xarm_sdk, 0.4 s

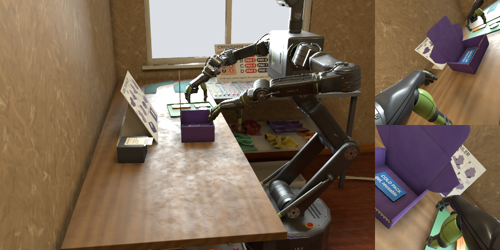R 479 -144 874, 2 -2 -100, 99 11 1, 74, tips 15 3 125, 24 91 125, 6 91 125, -10 40 66, -22 39 60. L 421 360 920, 21 -14 -97, -79 56 -25, 96, tips 15 13 123, 21 -105 124, 4 -106 125, -13 -107 121, -28 -104 102. Base. Camera 700 1738 1447, -8 -93 -36, -100 10 -2
right.set_servo_cartesian([479.3, -143.7, 873.8, 179.2, 1.2, 96.1])
right.set_gripper_position(652)
right.move_thumb(14.7, 2.6, 124.5)
right.move_index(23.7, 91.2, 125.4)
right.move_middle(6.0, 91.1, 125.5)
right.move_ring(-9.9, 39.9, 65.8)
right.move_little(-21.6, 39.2, 59.9)
left.set_servo_cartesian([421.0, 360.1, 920.0, -165.3, 0.4, -125.3])
left.set_gripper_position(850)
left.move_thumb(15.2, 12.6, 122.8)
left.move_index(21.2, -105.4, 124.3)
left.move_middle(4.1, -106.4, 125.3)
left.move_ring(-12.8, -106.6, 121.3)
left.move_little(-28.2, -104.2, 102.3)
base.move(0.0, 0.0, 0.0)

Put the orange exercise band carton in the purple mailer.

right.set_servo_cartesian([502.0, -210.0, 858.1, 179.4, 4.0, 123.5])
right.move_thumb(14.7, 2.9, 124.6)
right.move_middle(5.9, 91.6, 125.5)
right.move_ring(-9.9, 40.0, 66.1)
right.move_little(-20.9, 38.9, 59.2)
left.set_servo_cartesian([421.2, 359.9, 919.9, -165.3, 0.4, -125.3])
left.move_thumb(14.4, 12.8, 123.2)
left.move_index(21.1, -104.7, 124.9)
left.move_middle(4.0, -106.4, 125.1)
left.move_ring(-13.5, -106.5, 121.3)
left.move_little(-27.6, -103.6, 102.7)
base.move(-0.1, 0.1, 0.0)
